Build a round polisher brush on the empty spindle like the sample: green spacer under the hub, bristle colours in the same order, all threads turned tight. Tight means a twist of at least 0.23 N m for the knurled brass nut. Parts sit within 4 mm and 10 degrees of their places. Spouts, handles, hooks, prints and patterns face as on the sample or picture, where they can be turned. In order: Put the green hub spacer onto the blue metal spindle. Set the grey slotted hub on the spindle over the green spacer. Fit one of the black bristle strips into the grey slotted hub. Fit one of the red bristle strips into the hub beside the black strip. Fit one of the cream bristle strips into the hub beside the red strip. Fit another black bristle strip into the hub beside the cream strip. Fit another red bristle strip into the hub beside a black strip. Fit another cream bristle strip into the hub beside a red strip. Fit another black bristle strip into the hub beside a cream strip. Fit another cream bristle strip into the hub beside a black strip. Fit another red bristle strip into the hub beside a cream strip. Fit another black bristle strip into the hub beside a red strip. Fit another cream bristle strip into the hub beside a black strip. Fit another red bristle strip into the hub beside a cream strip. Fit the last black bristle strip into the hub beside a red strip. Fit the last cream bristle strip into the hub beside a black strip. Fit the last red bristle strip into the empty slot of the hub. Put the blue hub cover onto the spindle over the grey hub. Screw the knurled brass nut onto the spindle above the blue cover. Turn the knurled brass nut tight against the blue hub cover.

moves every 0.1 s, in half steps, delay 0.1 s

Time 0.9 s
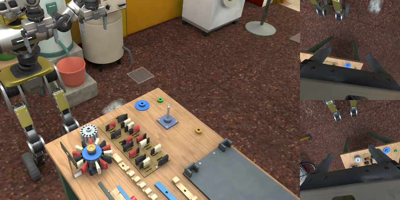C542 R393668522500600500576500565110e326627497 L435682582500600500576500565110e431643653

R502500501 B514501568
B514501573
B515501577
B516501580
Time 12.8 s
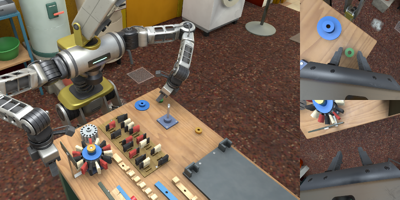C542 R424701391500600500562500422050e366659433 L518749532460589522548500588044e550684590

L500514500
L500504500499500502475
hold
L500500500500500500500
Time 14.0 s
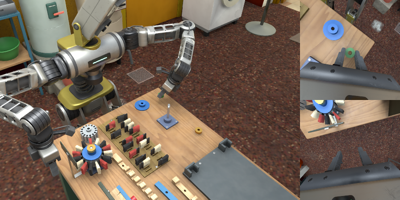C542 R424701391500600500562500422050e366659433 L518736529459589519543500590029e550679588

L519420402502460501500
L521438388500456500500
L522458387498456499500
L520474397498458499500
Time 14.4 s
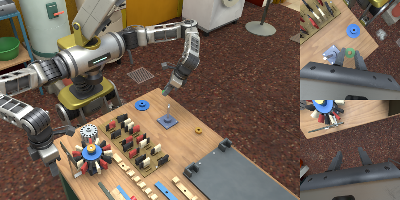C542 R424701391500600500562500422050e366658433 L523720507455589508516499599029e552673573

L515498430497470501500
L508518464497486501500e499500480
L505520489500494500500
R500500500 L501508498
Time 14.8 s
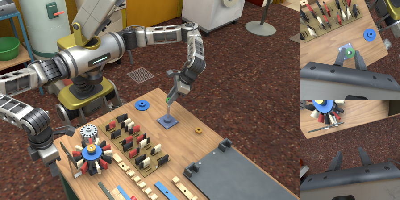C542 R424701391500600500562500422050e366659433 L525720494454589499498500600029e552672567

hold
hold
hold
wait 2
L500506500
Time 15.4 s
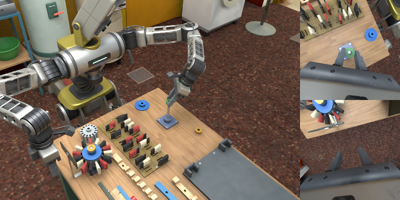C542 R424701391500600500562500422050e366659433 L525720494454589499497500600029e552672567

L500514500
L500520500
L500524500
L500536500
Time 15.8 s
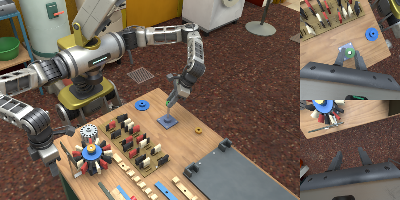C542 R424701391500600500562500422050e366659433 L525724494454589499497500600029e552674567

L500550500
L500560500
L500562500
L500556500
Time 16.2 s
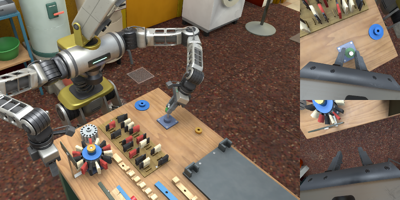C542 R424701391500600500562500422050e366659433 L525736494454589499497500600029e552679567

L500548500
L501534498e499504497
L500520500e500500500
hold
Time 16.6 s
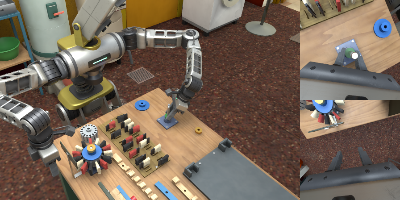C542 R424701391500600500562500422050e366659433 L525744494454589499497500600029e552681566

L500502500
hold
hold
L500500500500500500513
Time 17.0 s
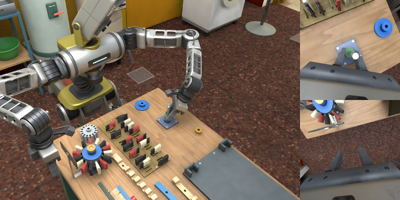C542 R424701391500600500562500422050e366659433 L525744494454589499497500600029e552681566

hold
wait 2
L500498500
L500486500
L500470500
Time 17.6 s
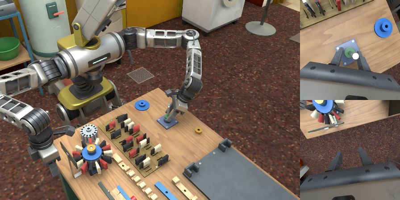C542 R424701391500600500562500422050e366659433 L525744494454589499497500600042e552681566

L500442500
L498416499
L483408496
L464418489500502500495
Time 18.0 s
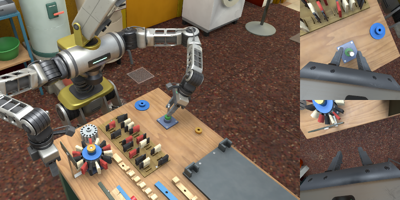C542 R424701391500600500562500422050e366659433 L525730494454589498497500600042e552676567

L430452481e494470474
L402486473e492478458
L386508468e490486444
L385514466
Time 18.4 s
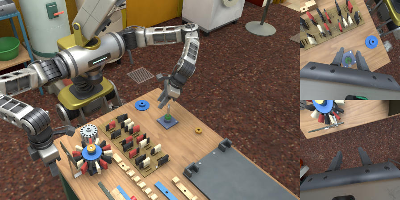C542 R424701391500600500562500422050e366659433 L508721490455589499498500600037e550671558

L385516466
L385516466
L383516468
L383516468e462490418
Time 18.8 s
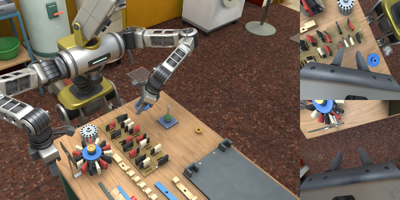C542 R424701391500600500562500422050e366659433 L484725482455589499498500600037e545670542

L382516467e451488413
L385516466e443488414
L385516466e436494417
L387516466
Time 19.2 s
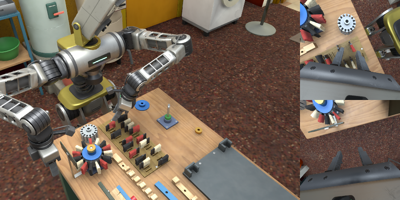C542 R424701391500600500562500422050e366659433 L459728476455589500498499600037e533667523

L395518469
L409522473
L442524482
L472524491
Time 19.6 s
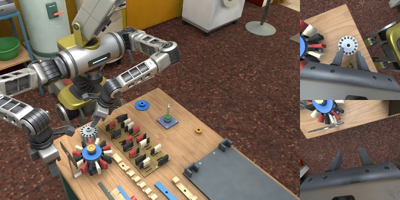C542 R423701391500600500562500422050e366659433 L438733470455589500498499600037e520669510

L492514497
hold
hold
hold
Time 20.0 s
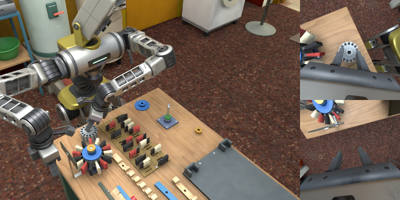C542 R424701391500600500562500422050e366659433 L436735469454589499498500600037e519670510

L501510498
L500520500
L500526500
L500522500
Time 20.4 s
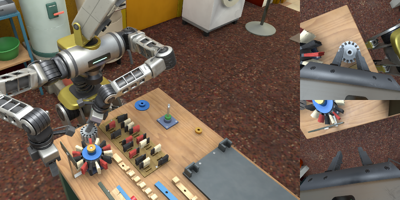C542 R424701391500600500562500422050e366659433 L436738469454589499498500600037e519672509

L500514500
L500506500500500500475
hold
hold
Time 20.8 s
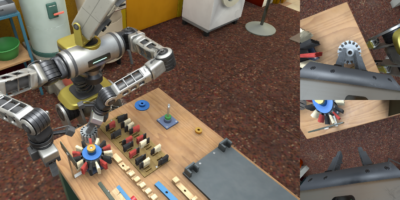C542 R424701391500600500562500422050e366659433 L436740469454589499498500600021e519673509

hold
L500496500
L500486500
L503470499
L518444503500504500500
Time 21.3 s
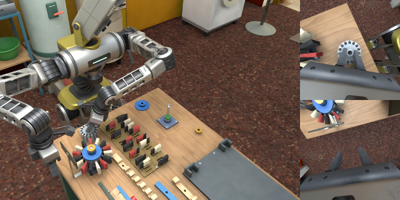C542 R424701391500600500562500422050e366659433 L436738469454589499498500600021e519672509

L537424506500510500500
L565424511500518500500
L592436515500524500500
L608450516500526500500e554496552
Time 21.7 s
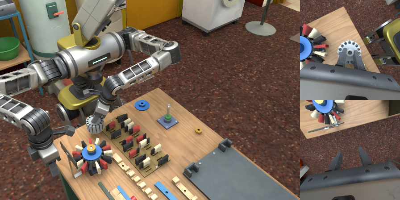C542 R423701391500600500562500422050e366659433 L449723471455589504509500600021e527668517

L615462516500530500500e550500551
L617468518500530500500e545504551
L618470519500530500500e539506546
L621472518501530498500e530504540
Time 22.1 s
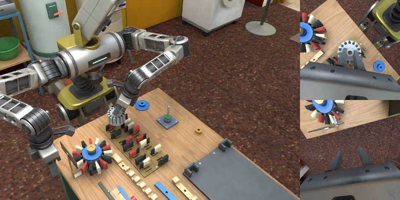C542 R424701391500600500562500422050e366659433 L474715475456589513530501595021e537668528

L621472518503532499500e523504533
L620472517502532501500e518500530
L620474517500530500500
L611480516501528498500
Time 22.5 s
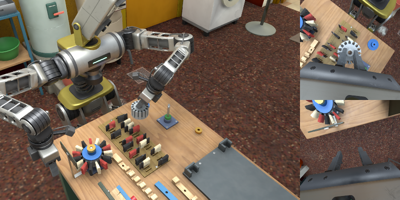C542 R424701391500600500562500422050e366659433 L499709479460589523551501586021e542668535

L597488514501526498500e504490512
L568500511500518500500e502486508
L540508506500510500500e501490506
L516508501
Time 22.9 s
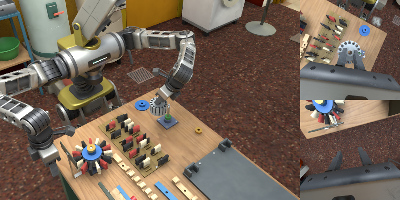C542 R424701391500600500562500422050e366659433 L514708481464589528562500578021e542667537

hold
hold
hold
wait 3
L511500512
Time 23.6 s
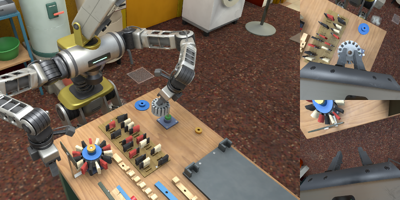C542 R424701391500600500562500422050e366658433 L515709481464589529562500578021e542667537

L524500529
L539500546
L545502555e521492558
L539502549e514482554
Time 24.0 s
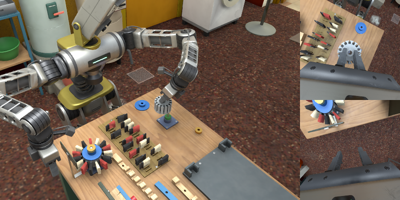C542 R424701391500600500562500422050e366659433 L520709488464589528562500578021e546667546

L528502537
L515506517
L505512506
L500514500
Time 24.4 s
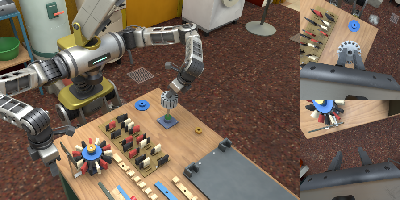C542 R424701391500600500562500422050e366659433 L525710495464589528562500578021e548666551

L500518500
L500530500
L500544500
L500552500
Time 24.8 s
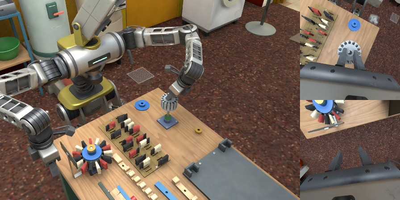C542 R424701391500600500562500422050e366659433 L525716495464589529562500578021e548669551

L500554500
L500550500
L500542500e501512498
L500530500
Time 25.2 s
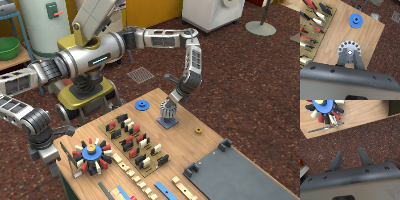C542 R424701391500600500562500422050e366659433 L525727495464589529562500578021e549673551

L500516500498500499500
L500506500
hold
hold
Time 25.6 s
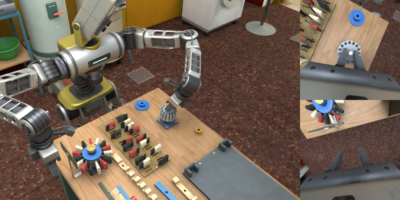C542 R424701391500600500562500422050e366659433 L525730495464589528562500578021e549674551

L500500500500500500513
hold
hold
hold
R502492501500500500466 L500494500
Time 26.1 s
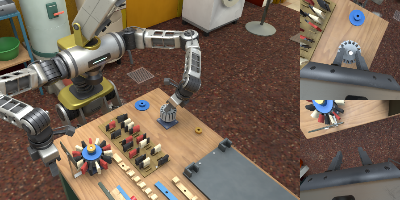C542 R424701391500600500562500422050e366659433 L525730495464589528562500578034e549674551

R503478502 L500482500
R521470512 L508458503499496497500
R548474529 L518434510498486496500
R576496545 L537426523496472492515
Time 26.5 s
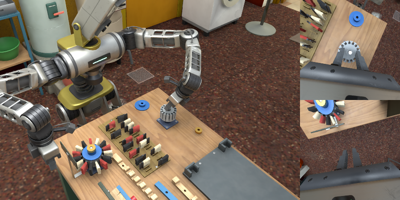C542 R427697392500600500562500422016e369656432 L526724495465590527560500580034e549671553

R591528555 L562432540492456487500
R596552559e551488489 L583448552491442482500e505476601
R597560557e558488489 L593466559493434478500e500484605
R597562557e567492488 L598480563496430478500
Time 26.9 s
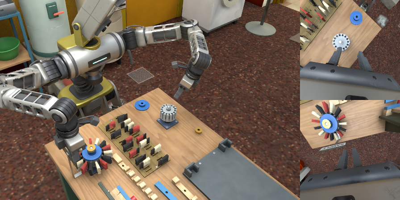C542 R446704404499600500562500422016e381653430 L541711504468594510529500596049e550666573

R597564557e573498490 L601488565498430474500
R597564557e581502493 L604490567501430474500
R595564556e586506496 L603490569505430475500
R595564556 L598494565509432477500
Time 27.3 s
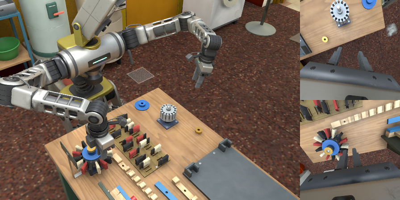C542 R466717416499600500562500422016e398653428 L562708518485599496477500597049e548667589

R595566556 L587498560509440480500
R590564553 L567504547507454486500
R582562550 L541510528507472490500
R563554536 L520510514503486495500
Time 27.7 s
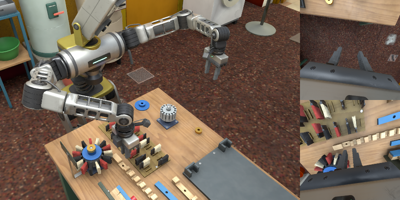C542 R485731428499600500562501422016e418658430 L579708530498600498441500581049e547668593

R535542519
R514524507
R503510502
hold
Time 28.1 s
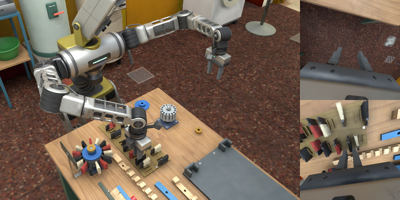C542 R492739432499600500562500422016e424662431 L580709531500600499438500579049e547669594

R500500500
L500500500
R500506500
R501518498
R499530497500498500500
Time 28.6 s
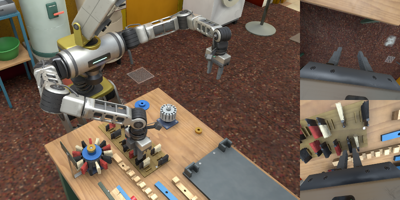C542 R493740432500600500562500422016e424662431 L580709531500600499438500579049e547669594

R498534499e506510499
R500526500
R502514501
R500506500500500500484
